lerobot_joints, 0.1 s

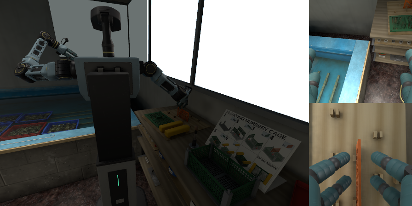R joints -10 49 29 66 -116 67 -145, 392 -646 132, 43 2 -90, 23 -97 9, 26, tips 18 -21 131, 19 21 131, -19 21 131, -19 -21 131. L joints 65 64 -21 95 -67 91 -131, 493 275 589, 37 -71 -60, -93 -33 -17, 112, tips 19 66 131, 19 -66 131, -19 -66 131, -19 66 131. Torso joints 891. Base. Camera -813 -35 641, 91 -25 -34, -26 -97 2
{"right_j1.pos": -9.5, "right_j2.pos": 49.1, "right_j3.pos": 29.4, "right_j4.pos": 66.2, "right_j5.pos": -115.7, "right_j6.pos": 67.4, "right_j7.pos": -145.5, "right_grip.pos": 23, "right_thumb_x.pos": 18.3, "right_thumb_y.pos": -21.0, "right_thumb_z.pos": 131.2, "right_index_x.pos": 18.6, "right_index_y.pos": 21.4, "right_index_z.pos": 131.2, "right_middle_x.pos": -18.6, "right_middle_y.pos": 21.3, "right_middle_z.pos": 130.8, "right_ring_x.pos": -18.6, "right_ring_y.pos": -20.9, "right_ring_z.pos": 131.0, "left_j1.pos": 64.6, "left_j2.pos": 64.5, "left_j3.pos": -21.4, "left_j4.pos": 95.2, "left_j5.pos": -67.1, "left_j6.pos": 91.0, "left_j7.pos": -130.9, "left_grip.pos": 100, "left_thumb_x.pos": 18.6, "left_thumb_y.pos": 66.1, "left_thumb_z.pos": 131.0, "left_index_x.pos": 18.6, "left_index_y.pos": -66.2, "left_index_z.pos": 131.0, "left_middle_x.pos": -18.6, "left_middle_y.pos": -66.2, "left_middle_z.pos": 131.0, "left_ring_x.pos": -18.6, "left_ring_y.pos": 66.1, "left_ring_z.pos": 131.0, "t1.pos": 890.9, "forward.pos": 0.0, "left.pos": 0.0, "turn_left.pos": 0.0}

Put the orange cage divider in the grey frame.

{"right_j1.pos": -7.2, "right_j2.pos": 47.9, "right_j3.pos": 27.0, "right_j4.pos": 61.5, "right_j5.pos": -115.3, "right_j6.pos": 64.6, "right_j7.pos": -148.7, "right_grip.pos": 16, "right_thumb_x.pos": 18.3, "right_thumb_y.pos": -16.0, "right_thumb_z.pos": 131.2, "right_index_x.pos": 18.6, "right_index_y.pos": 16.4, "right_index_z.pos": 131.2, "right_middle_x.pos": -18.6, "right_middle_y.pos": 17.3, "right_middle_z.pos": 130.8, "right_ring_x.pos": -18.6, "right_ring_y.pos": -15.9, "right_ring_z.pos": 131.0, "left_j1.pos": 64.6, "left_j2.pos": 64.5, "left_j3.pos": -21.4, "left_j4.pos": 95.2, "left_j5.pos": -67.1, "left_j6.pos": 91.0, "left_j7.pos": -130.9, "left_grip.pos": 100, "left_thumb_x.pos": 18.6, "left_thumb_y.pos": 66.1, "left_thumb_z.pos": 131.0, "left_index_x.pos": 18.6, "left_index_y.pos": -66.2, "left_index_z.pos": 131.0, "left_middle_x.pos": -18.6, "left_middle_y.pos": -66.2, "left_middle_z.pos": 131.0, "left_ring_x.pos": -18.6, "left_ring_y.pos": 66.2, "left_ring_z.pos": 131.0, "t1.pos": 890.9, "forward.pos": 0.0, "left.pos": 0.0, "turn_left.pos": 0.0}
